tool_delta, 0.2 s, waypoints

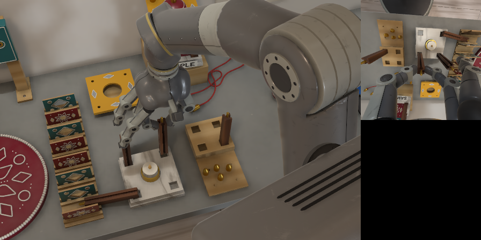R -34 942 656, -3 100 0, -96 -3 -28, 12, tips 0 -19 175, 30 95 177, 0 16 177, -30 94 176. Base. Camera 1931, 1 82 57, 100 -1 0

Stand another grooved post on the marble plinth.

R499498510499500499488t500516493i500500500m500476489r500500500 B500500500
